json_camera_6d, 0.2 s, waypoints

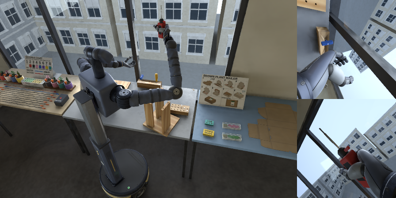R 56 -521 1410, -79 -43 45, 59 -74 33, 0, tips 24 33 125, 21 47 113, 6 33 95, -8 32 95, -26 44 104. L -165 -418 2069, 77 -62 15, -25 -51 -82, 50, tips 15 -14 124, 21 -79 125, 4 -79 125, -12 -80 122, -27 -82 109. Base. Camera 2225, -8 -74 -67
{"right": {"position": [0.056, -0.521, 1.410], "rotation": [-0.192, -0.519, -0.833, 0.588, -0.740, 0.326], "gripper": 0.000, "thumb": [0.024, 0.033, 0.125], "index": [0.021, 0.047, 0.113], "middle": [0.006, 0.033, 0.095], "ring": [-0.008, 0.032, 0.095], "little": [-0.026, 0.044, 0.104]}, "left": {"position": [-0.165, -0.418, 2.069], "rotation": [-0.590, -0.589, 0.552, -0.254, -0.514, -0.819], "gripper": 0.050, "thumb": [0.015, -0.014, 0.124], "index": [0.021, -0.079, 0.125], "middle": [0.004, -0.079, 0.125], "ring": [-0.012, -0.080, 0.122], "little": [-0.027, -0.082, 0.109]}, "base": [0.000, 0.000, 0.000]}

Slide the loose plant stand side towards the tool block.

{"right": {"position": [0.055, -0.521, 1.409], "rotation": [-0.196, -0.521, -0.831, 0.587, -0.741, 0.326], "gripper": 0.000, "thumb": [0.020, 0.054, 0.119], "index": [0.019, 0.033, 0.104], "middle": [0.006, 0.026, 0.078], "ring": [-0.006, 0.025, 0.085], "little": [-0.017, 0.036, 0.098]}, "left": {"position": [-0.159, -0.428, 2.036], "rotation": [-0.509, -0.689, 0.516, -0.314, -0.410, -0.856], "gripper": 0.050, "thumb": [0.014, -0.014, 0.124], "index": [0.021, -0.079, 0.125], "middle": [0.004, -0.079, 0.125], "ring": [-0.012, -0.080, 0.122], "little": [-0.027, -0.082, 0.109]}, "base": [0.000, 0.000, 0.000]}
